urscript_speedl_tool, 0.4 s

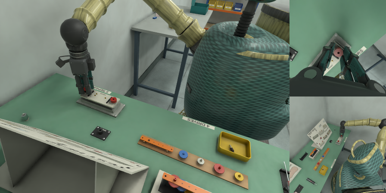R -223 440 565, 0 100 0, -1 0 100, 28. Camera 1329, 4 64 76, 100 -6 0

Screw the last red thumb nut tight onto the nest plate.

speedl(in_tool([-0.008, 0.013, -0.001, 0.00, 0.00, 0.01]), a=5)
rq_move(193)
